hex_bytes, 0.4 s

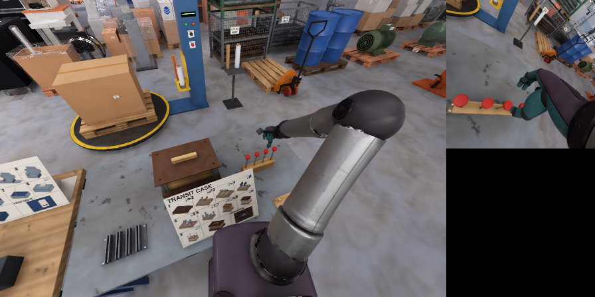R 246 651 581, 0 100 0, -1 0 100, 50, tips 15 14 125, 24 80 125, 6 79 125, -10 40 66, -22 39 60. Base. Camera 1700, 0 77 63, 100 0 0

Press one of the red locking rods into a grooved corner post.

60A85A9A081081F972794800800800800800800800800800800800800800800800800800800
